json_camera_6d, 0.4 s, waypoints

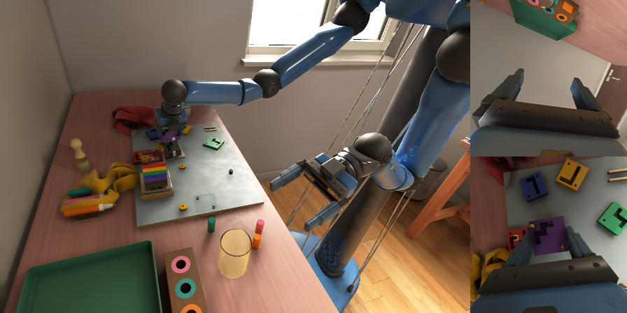R -242 -91 957, -27 45 85, 91 -17 38, 67. L 111 92 506, -84 47 -26, 53 63 -56, 94. Base. Camera 626, 9 -81 -59
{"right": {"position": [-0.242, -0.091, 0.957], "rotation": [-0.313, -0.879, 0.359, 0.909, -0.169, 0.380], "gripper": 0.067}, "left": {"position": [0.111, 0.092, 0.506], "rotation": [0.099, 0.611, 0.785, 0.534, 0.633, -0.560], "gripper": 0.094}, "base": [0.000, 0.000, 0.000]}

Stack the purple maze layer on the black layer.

{"right": {"position": [-0.245, -0.056, 0.982], "rotation": [-0.313, -0.879, 0.360, 0.910, -0.168, 0.380], "gripper": 0.057}, "left": {"position": [0.111, 0.092, 0.506], "rotation": [0.099, 0.612, 0.785, 0.535, 0.633, -0.560], "gripper": 0.094}, "base": [0.000, 0.000, 0.000]}
